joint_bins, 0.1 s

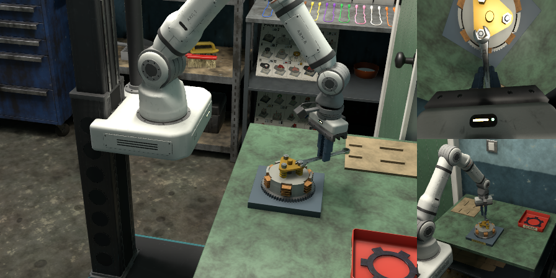R joints 13 32 110 0 38 -52, 551 -113 106, 0 0 -100, -63 78 0, 13. Torso joints 509. Base. Camera 555 -1464 890, -20 85 -49, 97 24 1

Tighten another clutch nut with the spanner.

130 129 125 128 129 144 0 128 128 128 128
